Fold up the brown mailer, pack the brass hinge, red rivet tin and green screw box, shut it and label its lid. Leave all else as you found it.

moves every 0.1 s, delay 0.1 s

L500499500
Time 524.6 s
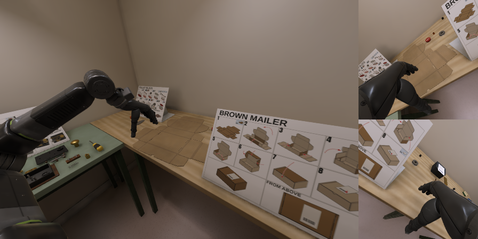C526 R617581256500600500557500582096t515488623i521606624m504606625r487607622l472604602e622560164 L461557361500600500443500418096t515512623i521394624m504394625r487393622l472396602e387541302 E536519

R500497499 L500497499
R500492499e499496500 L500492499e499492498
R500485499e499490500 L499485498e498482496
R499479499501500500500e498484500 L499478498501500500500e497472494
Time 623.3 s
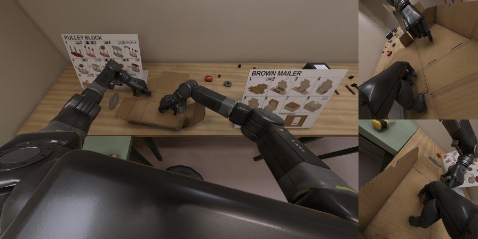C560 R485645349500600500401500516039t515509624i515583625m506543572r490540564l479539558e570588299 L444649383512599499401512510031t515485608i516422608m506456574r490460566l478461560e414590315 E514559

Rr500500501 L505492500499500488500
Rl500500501 L506491500499500493500t502495497
L509488499t502495497
L511485499t502494497
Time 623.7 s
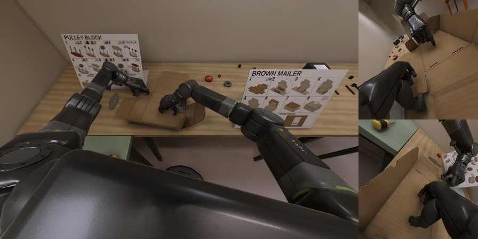C560 R486645349500600500401500516040t515509624i515582625m506543573r490540565l479539558e570588299 L444646383525597498404525509030t515484607i516422608m506456574r490460566l478461560e414590316 E514559

L515482498e491499494
L519481497500500501500
L524483495499500502500
L527487495499501503500
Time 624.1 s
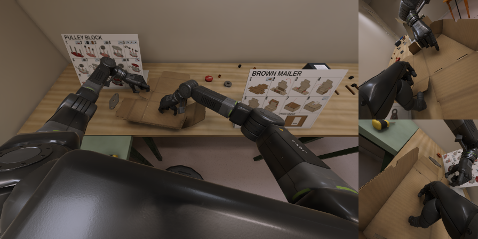C560 R486645349500600500401500516040t515508624i515582625m506543573r490540565l479539559e571588300 L447639383524597499403524509028t516482606i516422608m506456574r490460566l478461560e411589314 E514559

L530493494499501505500t502499499
L532498494500500507500t502501500
L532505494500500508500t502503501
L531511495500500507500t502505502
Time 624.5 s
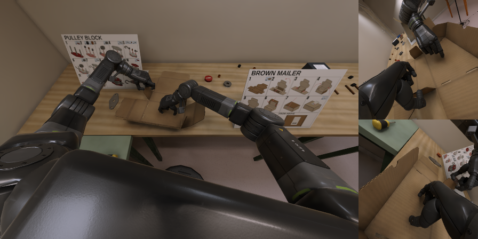C560 R485645349500600500401500516039t514510624i514584625m506543573r490540565l479539559e569588300 L457632381515599500402515509023t516478604i516422608m506456574r490460566l478461560e409590314 E514559

L529517495t502506503
L526520495t501509503
L523521496499500500500t500508502
L522518497
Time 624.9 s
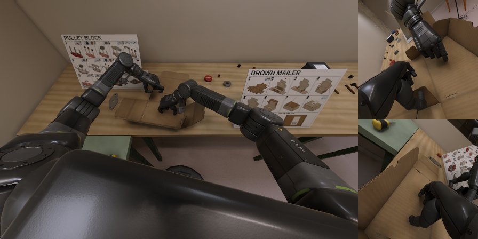C560 R485645349500600500401500516039t515510624i515583625m506543573r490540565l479539559e569588300 L466637379510599499401510509029t518483607i516422608m506456574r490460566l478461560e412592314 E514559

L518522498t499502500
L513522499
L507515500t499500499
Lt499499499
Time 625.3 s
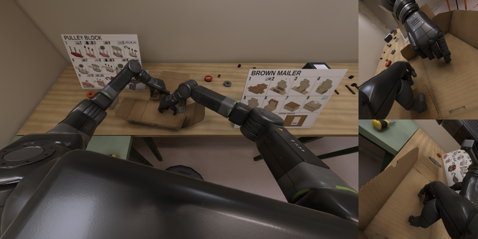C560 R485645349500600500401500516039t515509624i515583625m506543573r490540565l479539559e569588300 L474645377510600499401510509032t517486608i516422608m506456574r490460566l478461560e417596314 E514559

L501501501
Lt499499499
Lt499499499
hold
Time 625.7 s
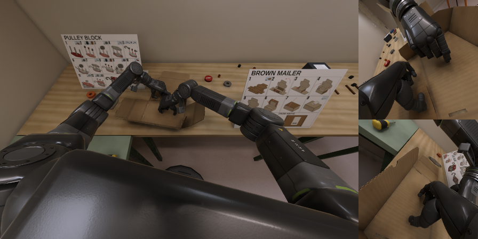C560 R485645349500600500401500516039t515509624i515583625m506543573r490540565l479539559e569588300 L474646377510599499401510509031t516485607i516422608m506456574r490460566l478461560e417596313 E514559

Lt500499499
L501501503
hold
hold
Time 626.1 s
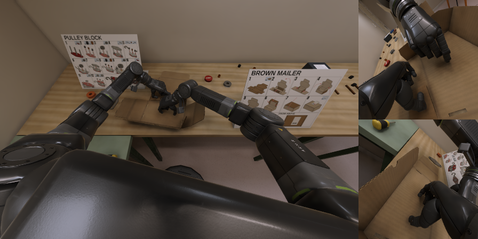C560 R485645349500600500401500516039t515509624i515583625m506543573r490540565l479539559e569588300 L474646378510599499401510509029t516483606i516422608m506456574r490460566l478461560e418596314 E514559

Lt500501500
hold
hold
L496488504500503500500t501495500i501505500
L490477508500506500500
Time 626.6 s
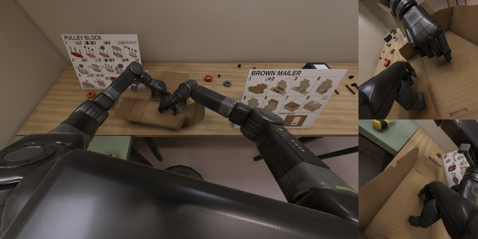C560 R485645349500600500401500516039t515509624i515583625m506543573r490540565l479539559e569588300 L474646378510599499401510510029t516483607i516423608m506456574r490460566l478461560e418596314 E514559

L482472509500506500500i501505500
L477479508i500505500
L474488511500501503500t500499500i500505500
L475497515500502506500t500499500i500505500
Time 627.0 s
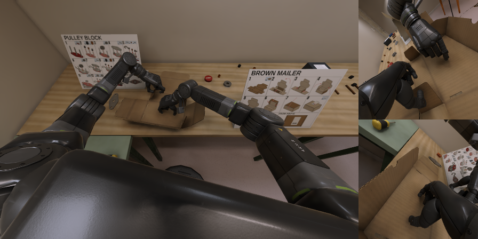C560 R485645349500600500401500516039t515509624i515583625m506543573r490540565l479539559e569588300 L466637381510600499402510516020t517478606i517429608m506456574r490460566l478461560e416592316 E514559

L476501518501502507500t500497500i500505500
L478503518501502507500t501496500i501505500
L486501512t501496500i501505500
L495501505500501503500t501496500i501505500
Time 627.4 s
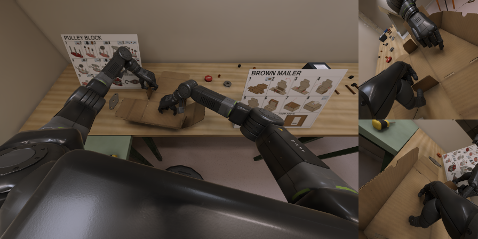C560 R485645349500600500401500516039t515509624i515583625m506543573r490540565l479539559e569588300 L456637387501600500402501518014t517475607i518435608m506456574r490460566l478461560e418586321 E514559

Lt500497500i500505500
Lt500497500i500505500
Lt500497500i500505500
Lt500496500i501506500
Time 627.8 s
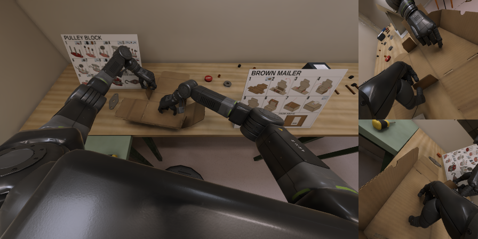C560 R485645349500600500401500516039t515509624i515583625m506543573r490540565l479539559e569588300 L456637387500600500402500519007t517470607i518441608m506456574r490460566l478461560e419585322 E514559

Lt500496500i501506500
Lt500496499i501506499
Lt500496499
Lt500496500
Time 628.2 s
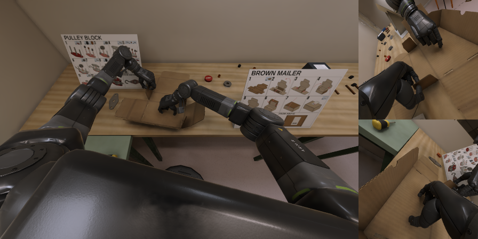C560 R485645349500600500401500516039t515509624i515583625m506543573r490540565l479539559e569588300 L456637387500600500402500519000t517466606i519448608m506456574r490460566l478461560e419585322 E514559

Lt500501500
Lt500499499i500503499m500500499r500500499
Lt501497497i501505497m500500497r500500497l501500497
Lt501494497i501506496
Lm500500497r500500497
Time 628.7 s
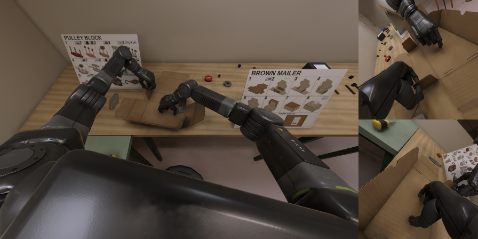C560 R485645349500600500401500516039t515509624i515583625m506543573r490540565l479539559e569588300 L456637387500600500402500519000t518465606i519449608m506456573r490460565l479461559e419585322 E514559

L501498499501500500500t500494498i501506497m500500497r500500497l501500497
L503497497502499499500m500500497r500500497e488501493
L503495494505499499500i501506496m500500497r500500497
L502494491506500499500m500500497r500500497l500500498
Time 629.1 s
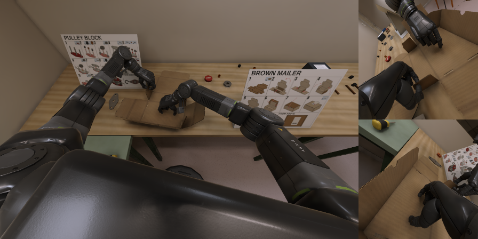C560 R485645349500600500401500516039t515509624i515583625m506543573r490540565l479539559e569588300 L456637387500600501402500519000t517464606i519449608m506456569r490460561l479461555e417585320 E514559

L499493488508500498500
L498493486509500498500m500500497r500499497l500499498
L497493484510500498500
L498494482511500498500m500500497l500499499
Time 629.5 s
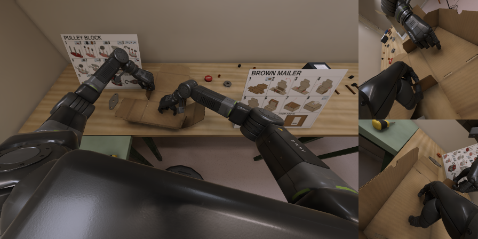C560 R485645349500600500401500516039t515509624i515583625m506543573r490540565l479539559e569588299 L456634383502599512402500518000t517464606i519450608m506456566r491460558l479460553e408588313 E514559

L497495481511500498500t502494497m500499498r499499499l500499499
L497497480511500498500
L497499480511500498500
L497501481511500497500r500498499l500499499
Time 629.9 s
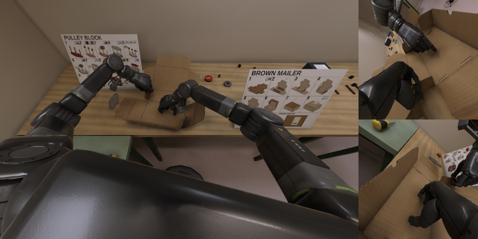C560 R485645349500600500401500516039t515509624i515583625m506543573r490540565l479539559e569588299 L455632377505596527402500518000t516464606i519450608m506455563r490459557l479459552e397589303 E514559

L497503481511500497500
L497505482511500498500
L497507482511500498500
L497508483511500498500
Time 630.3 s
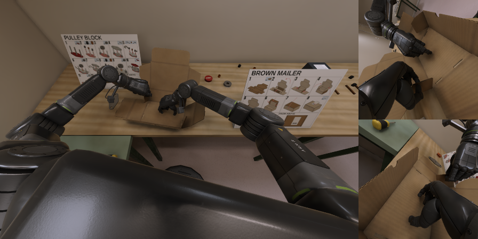C560 R485645349500600500401500516039t515509624i515583625m506543573r490540565l479539559e569588300 L454633370508590542402500518000t517464606i519450608m506455563r490457556l478458551e388588292 E514559

L498509485510500498500
L498509488508500499500
L499507491506500499500
L499506494505500500500
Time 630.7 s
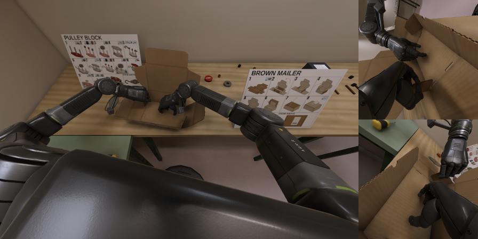C560 R485645349500600500401500516039t515509624i515583625m506543573r490540565l479539559e569588300 L453635365510583554402500518000t517464606i519450608m506455563r490457556l478458551e382586283 E514559

L500504497503500500500
hold
hold
R507498497 L500502499501500500500t503492495i502508495l500500501
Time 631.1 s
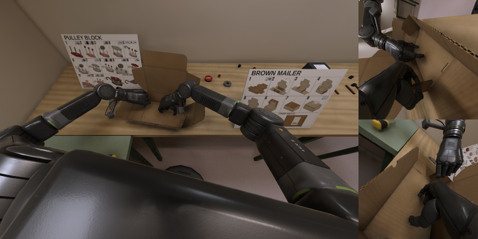C560 R485645349500600500401500516039t515509624i515583625m506543573r490540565l479539559e569588300 L453636363511580558402500518000t517464606i519450608m506455563r490457556l478458551e381586281 E514559

R507476497499501500500t500499501i500503501m500500501 L500503498503500499500t503485491i503514490m500500501r500501501l500501501
R504455498t500497500i501501501r500500501e515479507 L500503498504500499500t504477484i505520483
R503443497501502501500t500497500i500503500m500500501l500500501 L500503497505500500500
R508443494500504500500i500502500m500500501 L500503497505500500500t504476484i505521483m500500499r500499499l501499500
